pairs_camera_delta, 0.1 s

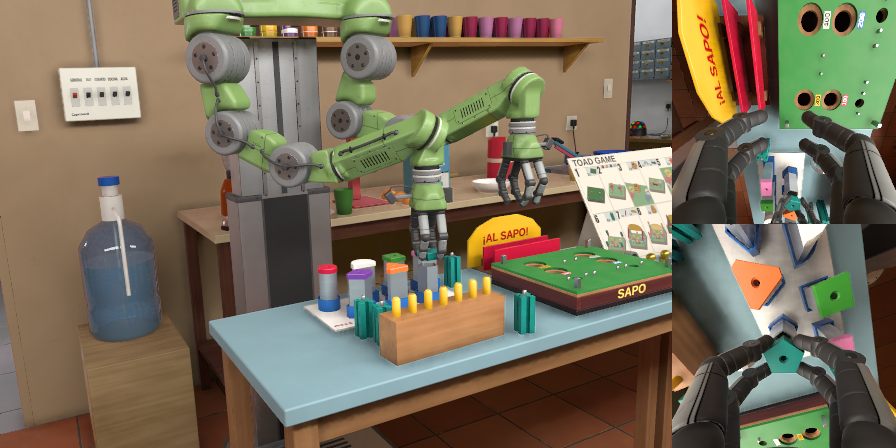R 197 59 1266, 5 98 20, -11 -20 97, 21, tips 19 -19 145, 18 18 145, -18 21 146, -18 -21 146. L 431 -59 1383, 5 98 19, 40 16 -90, 37, tips 18 27 147, 18 -26 147, -18 -26 146, -18 27 147. Base. Camera 1236, -5 -98 -20

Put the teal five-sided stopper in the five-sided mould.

R: position x=-2 y=+8 z=+1 rotation rx=+0.0 ry=-1.0 rz=-0.1 grip=-17 thumb thumb_x=+0 thumb_y=+12 thumb_z=-5 index index_x=+0 index_y=-17 index_z=-7 middle middle_x=+0 middle_y=-22 middle_z=-9 ring ring_x=+0 ring_y=+23 ring_z=-9 | L: position x=+0 y=+0 z=+0 rotation rx=+0.0 ry=-0.1 rz=-0.1 thumb thumb_x=+0 thumb_y=+0 thumb_z=+0 index index_x=+0 index_y=+0 index_z=+0 middle middle_x=+0 middle_y=+0 middle_z=+0 ring ring_x=+0 ring_y=+0 ring_z=+0 | base forward=+0 left=+0 turn_left=+0.0
